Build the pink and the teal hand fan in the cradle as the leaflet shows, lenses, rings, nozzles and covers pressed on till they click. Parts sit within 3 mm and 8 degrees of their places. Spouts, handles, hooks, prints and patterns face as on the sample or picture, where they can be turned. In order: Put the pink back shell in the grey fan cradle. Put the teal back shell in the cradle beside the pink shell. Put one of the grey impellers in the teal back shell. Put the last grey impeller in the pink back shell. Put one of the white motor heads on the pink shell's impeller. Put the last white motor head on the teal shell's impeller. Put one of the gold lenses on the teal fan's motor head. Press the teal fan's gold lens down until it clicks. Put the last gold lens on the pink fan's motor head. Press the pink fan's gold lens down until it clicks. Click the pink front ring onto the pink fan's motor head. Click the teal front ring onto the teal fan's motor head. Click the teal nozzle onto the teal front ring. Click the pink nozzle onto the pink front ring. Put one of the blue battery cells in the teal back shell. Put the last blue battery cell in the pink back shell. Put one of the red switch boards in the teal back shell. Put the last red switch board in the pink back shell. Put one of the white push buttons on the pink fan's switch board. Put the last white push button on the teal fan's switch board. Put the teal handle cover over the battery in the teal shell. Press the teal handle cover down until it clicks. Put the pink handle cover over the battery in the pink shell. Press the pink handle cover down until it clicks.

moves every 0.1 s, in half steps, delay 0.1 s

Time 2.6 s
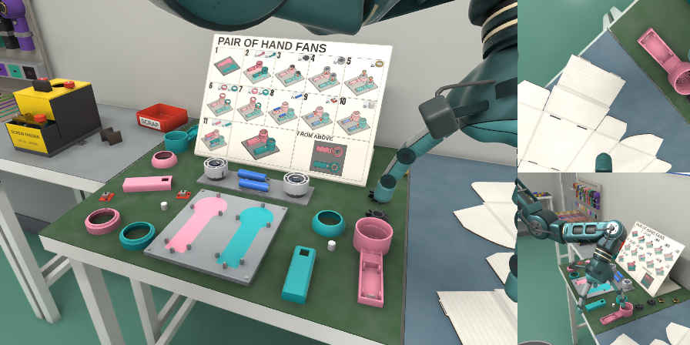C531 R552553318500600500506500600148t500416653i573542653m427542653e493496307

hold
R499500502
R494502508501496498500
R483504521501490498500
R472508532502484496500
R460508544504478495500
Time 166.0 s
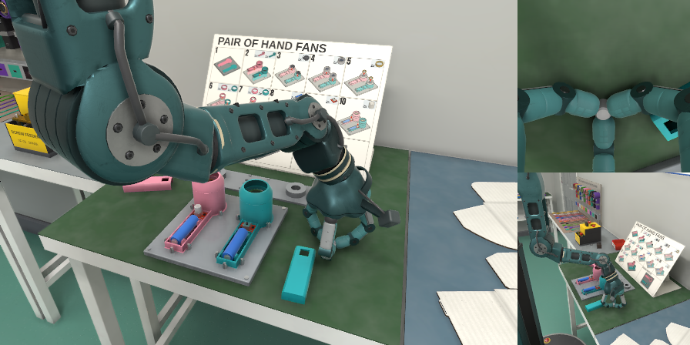C531 R531604362500600500401500489009t500487636i510506636m489506635e471524314

R484460498497498501500t500506496i491495493m509495494
R450442495497496503500t500506496
R417432492496494505500
R392440495496492505500
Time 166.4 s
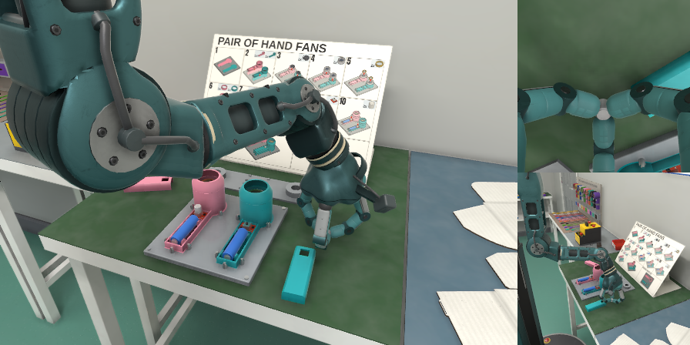C531 R526596362499600499401499487008t500487635i510506635m490506635e468524310

R381458505496492505500
R391488524501496503500
R413518542505500498500
R448534541505504498500
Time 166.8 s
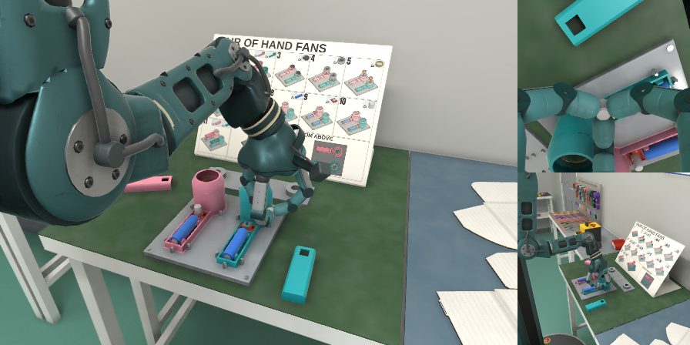C531 R502587363498600497402498482008t500487635i510506635m490506635e468523299

R478534532503506499500
R492522519503504499500
hold
hold
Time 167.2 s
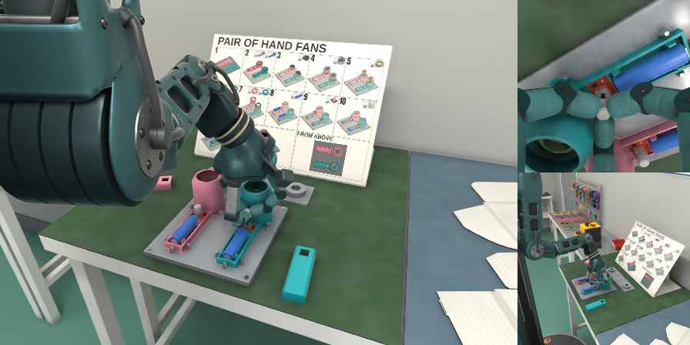C531 R495593370500600500401500485008t500487635i510506635m490506635e472524303

hold
hold
R502506501
R501514498502500501500
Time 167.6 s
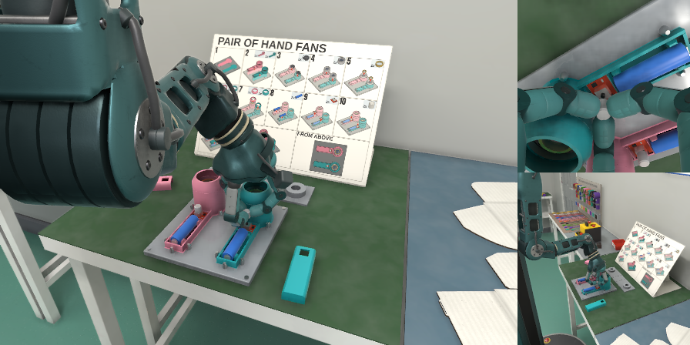C531 R495593370500600500401500485008t500487635i510506635m490506635e472524303

R501514498
R501510498
R500508500
R500508500
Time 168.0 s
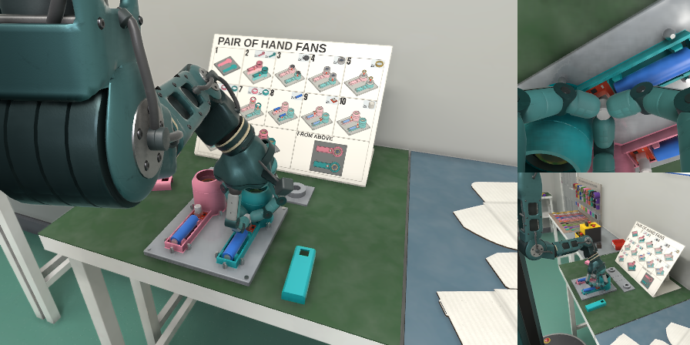C531 R495596370500600501401500485008t500487635i510506635m490506635e471523303

R499510502
R499512502
R500516500
R501520498
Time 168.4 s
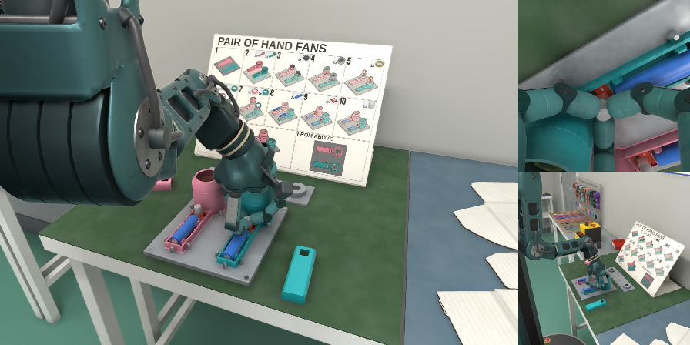C531 R495598370500600501401500485008t500488635i510506635m490506635e472524303

R501520498
hold
hold
R500508500i492496498
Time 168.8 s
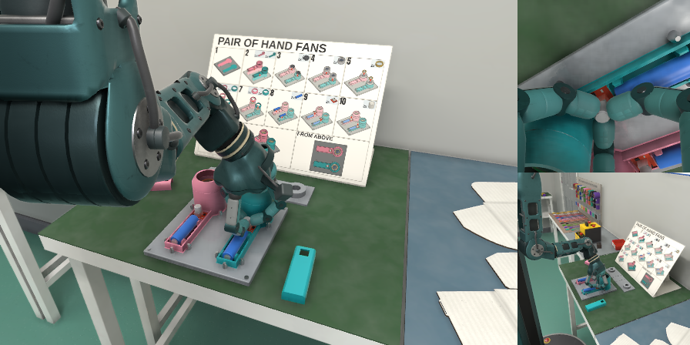C531 R495598370500600501401500485008t500487634i510506632m489506635e472524304

R500502500t500502499i496498499m504498498
R500502500t500499500i500500499m501500500
Ri501500499m499500500
Rt500498500i502501499m498501500
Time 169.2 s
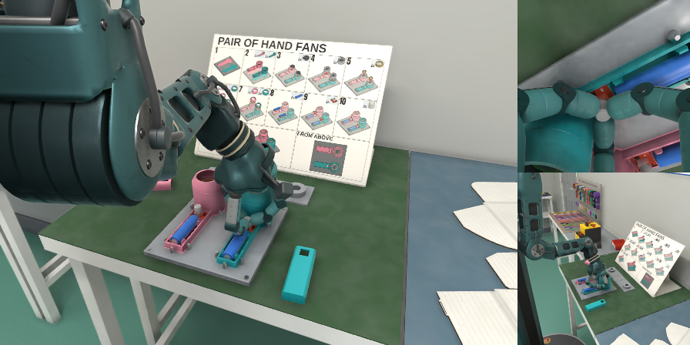C531 R495598370500600501401500485009t500487635i511506633m489506635e472524303

Rt500498500i502501500m498501500
Rt500497500i503502500m497501500
hold
R501492498t500495500i506504502m495503500
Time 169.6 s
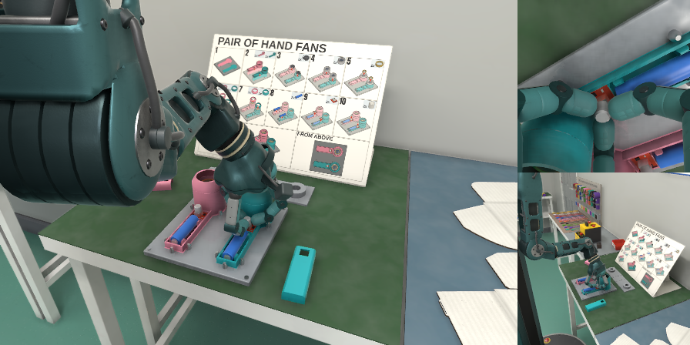C531 R495598370500600501401500485013t500484635i512507632m487507636e472524303

R501478498t500494501i509505504m494503501
R500464496i506504504
R497454486504498502500t500497501
R505444489m498501500
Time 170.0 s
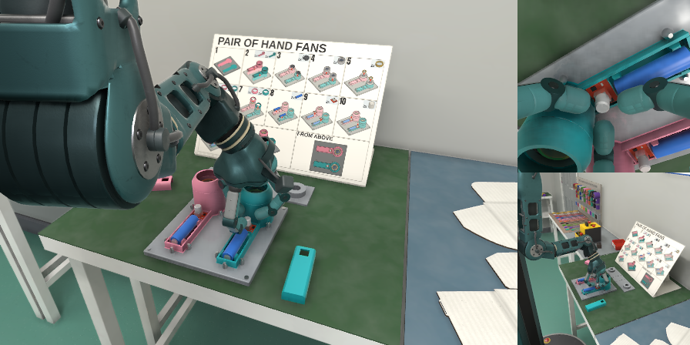C531 R495595370500600501401500485025t500479635i518511634m482510636e471523302

R522438498500500500500
R531444508
R530460512496502500500
R520478508
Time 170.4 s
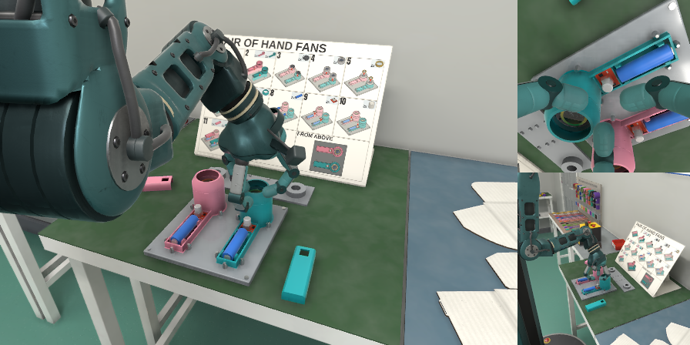C531 R498581369500600503401500484030t500477636i520512636m480512636e470523300

hold
hold
hold
Rt500498503i502501503m498501503
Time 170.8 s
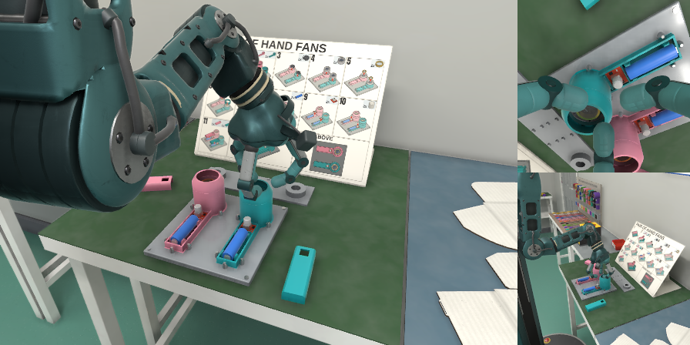C531 R501578370499600501401499485030t500477636i520512636m480512636e470523302

Rt500485512i513507512m487508512
Rt500465518i532518518m468519518
Rt500448513i545526513m455526513
Rt500456504i540523504m460523504
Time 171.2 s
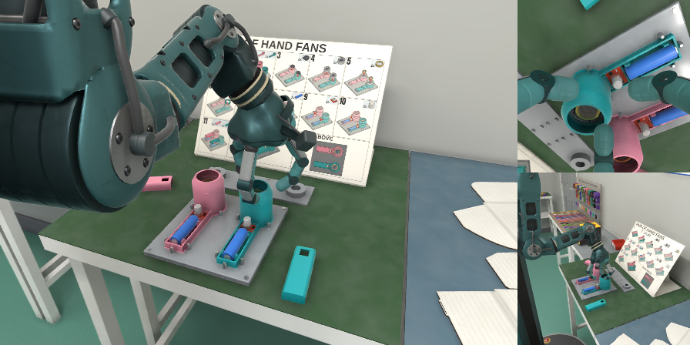C531 R501578370499600501401499485060t500462648i533519648m467519648e470523302

Rt500472498
Rt500489498
hold
hold
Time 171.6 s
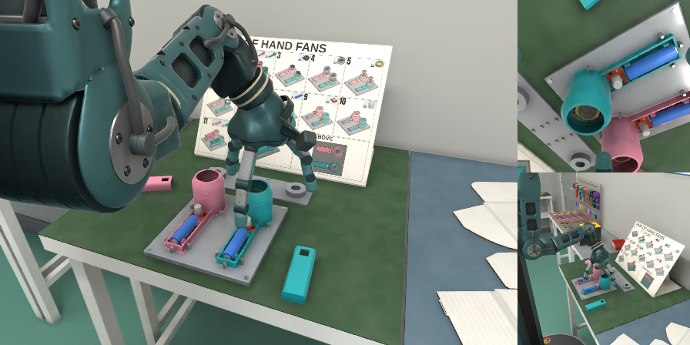C531 R501578370499600501401500485148t500417653i571541653m429541653e470523302

hold
R509498489502506501500t500510500i495497500m505497500
R517494475504514502500t500513500i490494500m510494500
R533494451505526504500t500511500i490494500m510494500
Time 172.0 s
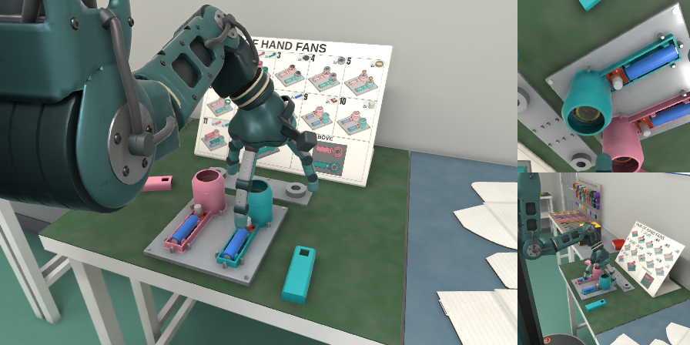C531 R502578369499600501401499487148t500418653i571541653m428541653e469523302

R545500432504538506500t500508500i490494500m510495500
R546514430501540503500t500505500i490494500m510494500
R539532436497536501500t500504500i490494500m510494500
R522554451493528497500t500505500i490494500m510494500
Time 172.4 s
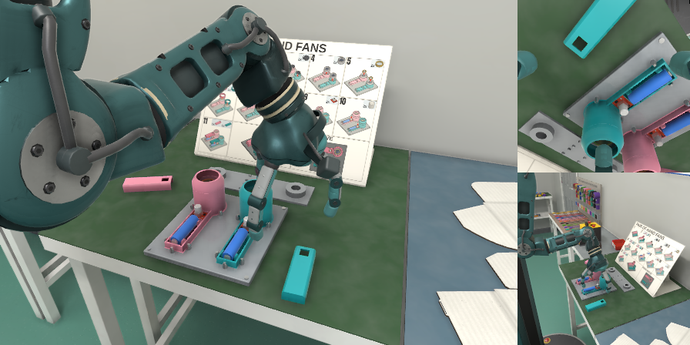C531 R510579356497600505401496512119t500431653i558534653m442534653e463522298

R509568467492520494500t500507500i491495500m510494500
R501558481493510495500t500508500i496498500m504498500
R499538491497504497500t500508500i496498500m504498500
R499518497t500508500
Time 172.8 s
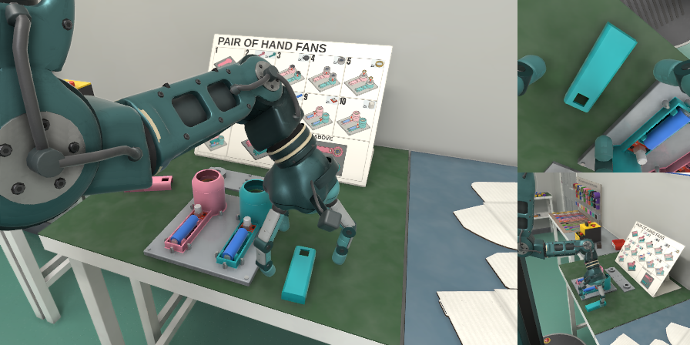C531 R513591348499600500404499527097t500439653i548528653m453527653e461522298

Rt500499500i495497500m505497500
R500500500t500505500i487493499m513493499
Rt500501500i500500499m500500499
R500502500t500506500i501500500m499500500
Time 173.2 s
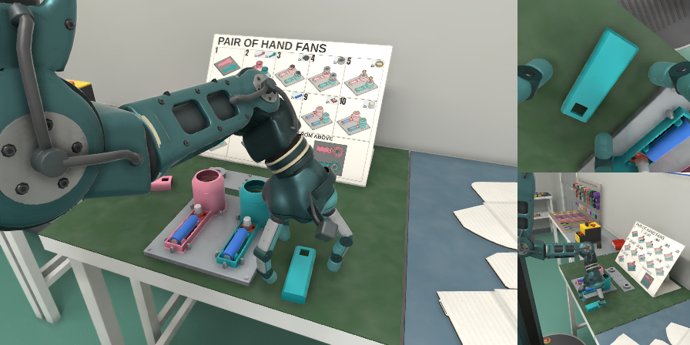C531 R513594348500600500404500528086t500443653i542524653m458524653e461522298

R500510500t500509499i499499500m501500500
R500518500500502500500t500512499i491495500m509495500
R500522500t500512500i490494500m510494500
R500522500500502500500t500512500i490494500m510494500
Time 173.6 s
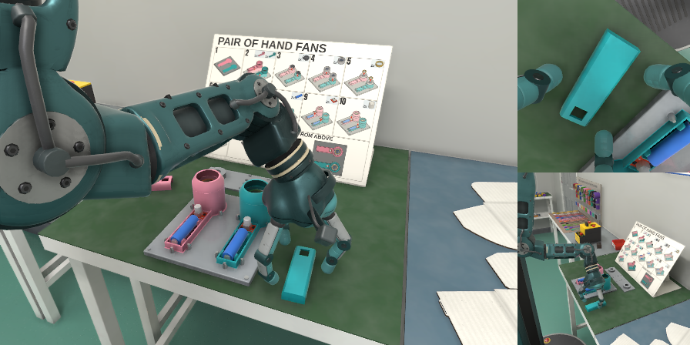C531 R513596347500600500404500529074t500454652i539523652m461523652e462522299

R499518502t500512500i490494500m510494500
R500514500t500502500i497498500m503498500
R500510500t500507498i490494497m510494497
Rt500514495i483490493m517490493
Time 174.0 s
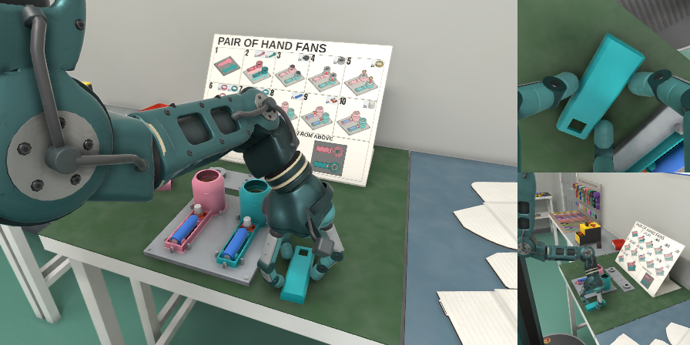C531 R513600348500600500404500529049t500467652i528516652m472516652e462522300

R500502500t500519493i478487490m522487490
Ri482490492m517490492
Rt500519494i485491493m515491493
Ri488493494
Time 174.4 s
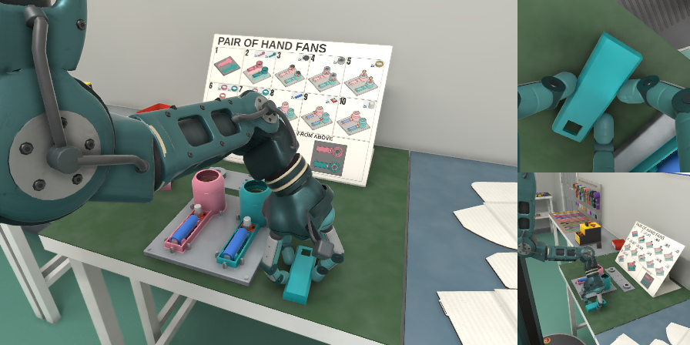C531 R513600348500600500404500529035t500466652i519511649m481511649e463522300

R500498500
R495484502
R485468509497502501500
R453454524497504501500
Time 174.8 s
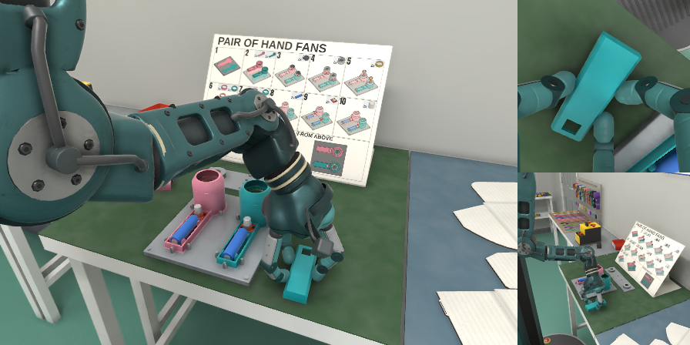C531 R513600348500600500404500529033t500465653i517510649m483510649e462522299

R422448542499504502500
R408458551502506501500
R408470555503506499500
R435490547502506501500
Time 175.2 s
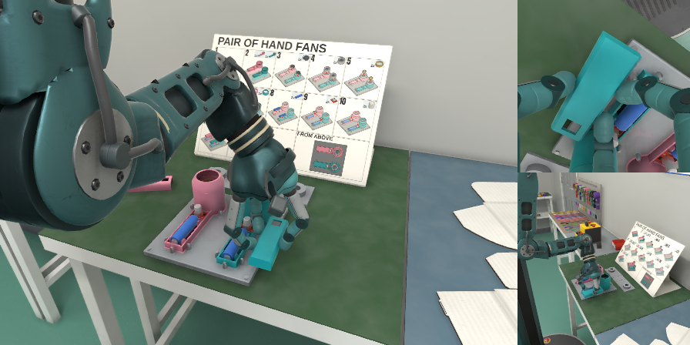C531 R498589355500600499405500533033t500465653i517510649m483510649e469522297

R469506533499506502500
R489508517
hold
hold
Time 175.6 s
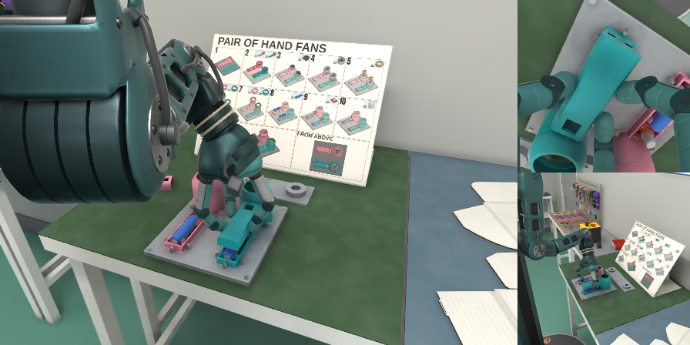C531 R489588363501600499407501536033t500465653i517510649m483510649e473524304

hold
hold
Re499510497
Re500520496
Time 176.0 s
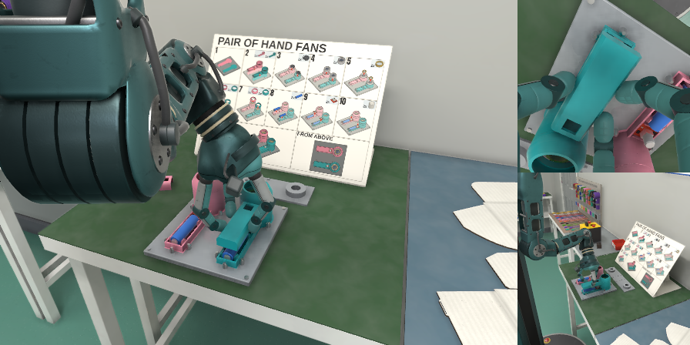C531 R489588363500600499407500536033t500465653i517510649m483510649e473524304

R500498500e499528497
Re501530498
R500500500e501526498
Re501518498
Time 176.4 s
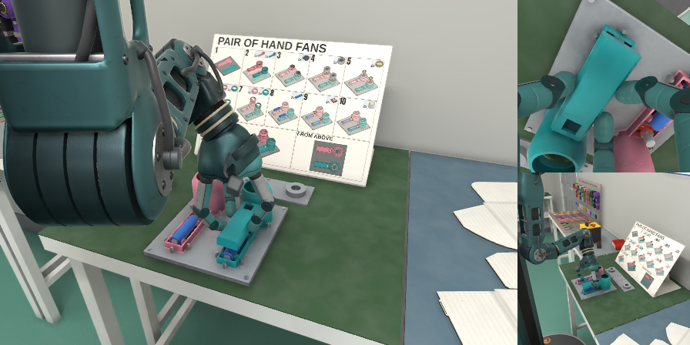C531 R489588363500600500407500536033t500465653i517510649m483510649e473529303

hold
hold
Rt500522493i489493495m511493495
hold
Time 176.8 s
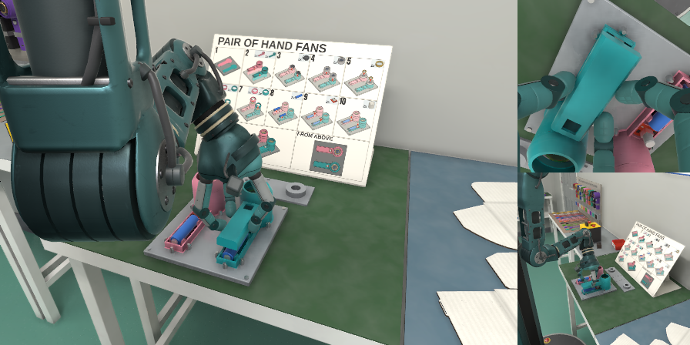C531 R489588363500600500407500536033t500465653i517510649m483510649e473531303

hold
R497510501502500496500
R493518501500500494500t500520493i491494495m509494495
R496520500t500518494i493495496m508495496
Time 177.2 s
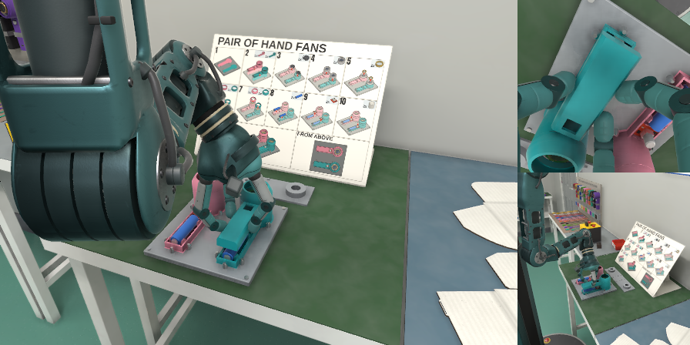C531 R489589363500600500407500536033t500465653i517510649m483510649e473531303

R499518502i494495496m506495496
R500514500t500517495i494496497m506496497
R500512500i494496497m506496497
R500510500t500518494i492496496m508495496
